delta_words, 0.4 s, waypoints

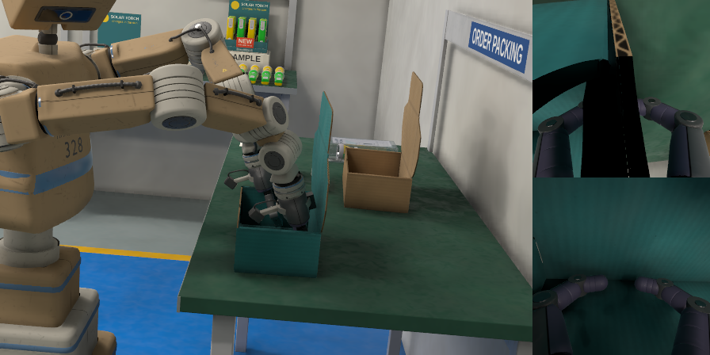R 124 555 1507, 30 93 23, -19 -17 97, 28, tips 0 -23 130, 0 22 131. L 76 558 1706, 39 92 6, 2 -8 100, 6, tips 0 10 129, 0 -13 129. Base. Camera 1347, 2 26 97, 100 -8 0

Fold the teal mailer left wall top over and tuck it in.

R right 10 tipaway 0 close 1t500500499i500501501 L right 10 down 1 tipaway 0 close 4t500498498i500502500 B500499500
